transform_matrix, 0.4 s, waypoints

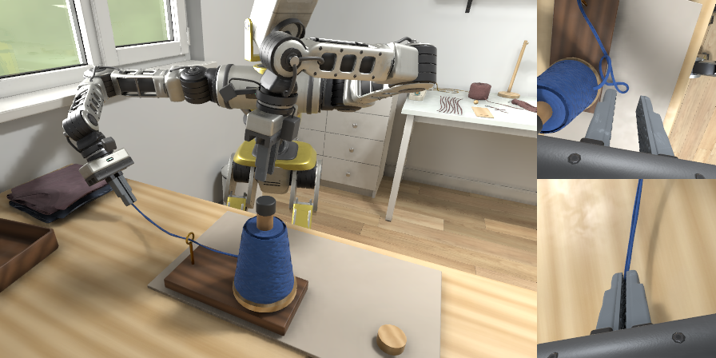R 368 -301 55, 15 53 -83, 96 -28 0, 3. L 469 61 220, -3 -13 -99, -96 27 -1, 23. Base. Camera 1030 158 495, -88 -14 -46, -17 99 2
right matrix: 0.235 0.960 0.153 0.368 0.799 -0.281 0.532 -0.301 0.553 -0.003 -0.833 0.055; gripper: 0.003
left matrix: -0.268 -0.963 -0.031 0.469 -0.954 0.270 -0.131 0.061 0.134 -0.006 -0.991 0.220; gripper: 0.023
base: 0.000 0.000 0.000

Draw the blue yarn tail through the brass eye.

right matrix: 0.219 0.970 0.104 0.347 0.873 -0.243 0.422 -0.340 0.435 -0.002 -0.901 0.037; gripper: 0.025
left matrix: -0.268 -0.963 -0.031 0.456 -0.956 0.269 -0.119 0.088 0.123 -0.002 -0.992 0.232
